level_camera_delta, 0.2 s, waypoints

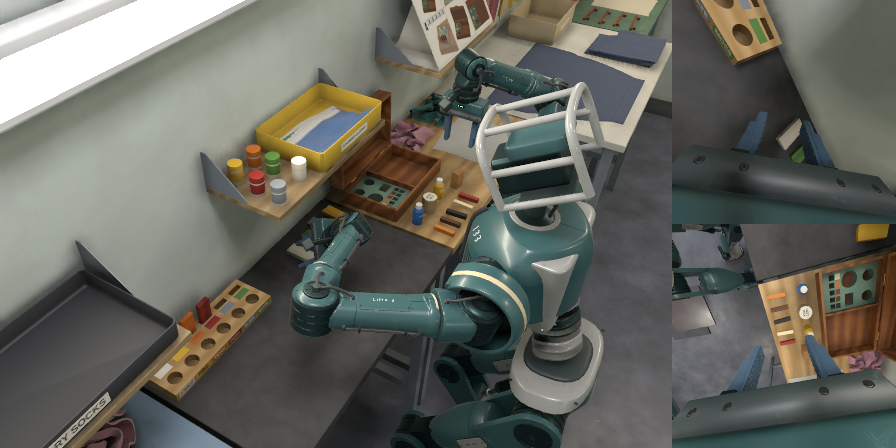R 325 876 1383, 0 100 1, -85 0 53, 58. L -79 1057 1133, -60 71 37, -13 -54 83, 47. Base. Camera 1958, 0 65 76, 100 0 0

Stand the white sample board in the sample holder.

R500500500 L514505518490513507500
